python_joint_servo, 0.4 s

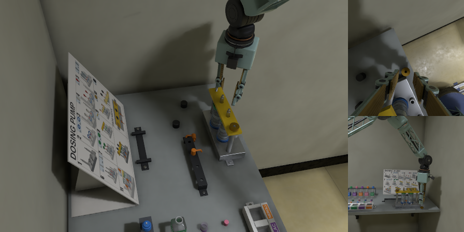R joints 75 50 89 0 42 -132, 250 -840 74, 0 1 -100, -84 54 1, 43. Torso joints 167. Base. Camera 658 -42 885, -18 -66 -73, -98 22 4
arm.servo_j([1.314, 0.865, 1.545, -0.002, 0.741, -2.311])
arm.gripper.move(0.043)
torso.move(0.167)
base.move(0.000, 0.000, 0.000)

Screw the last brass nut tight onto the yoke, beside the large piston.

arm.servo_j([1.316, 0.885, 1.549, -0.002, 0.708, -2.353])
